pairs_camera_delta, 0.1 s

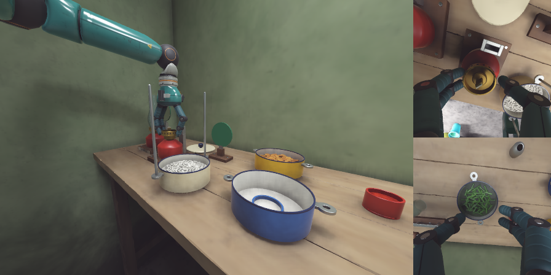R 378 0 95, 0 98 20, -84 -11 52, 56, tips 0 -37 145, 12 36 146, -12 36 146. L -127 -23 483, -1 98 21, 90 10 -43, 56, tips 0 36 145, 12 -37 147, -12 -38 147. Base. Camera 965, 0 -98 -20

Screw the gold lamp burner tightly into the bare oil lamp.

R: position x=+0 y=+0 z=+0 grip=+1 thumb thumb_x=+0 thumb_y=+0 thumb_z=+0 index index_x=+0 index_y=+0 index_z=+0 middle middle_x=+0 middle_y=+0 middle_z=+0 | L: position x=+0 y=+0 z=+1 rotation rx=+0.4 ry=-27.1 rz=-5.7 grip=-1 thumb thumb_x=+0 thumb_y=-2 thumb_z=+0 index index_x=+0 index_y=+2 index_z=-1 middle middle_x=+0 middle_y=+3 middle_z=-1 | base forward=+0 left=+0 turn_left=+0.0
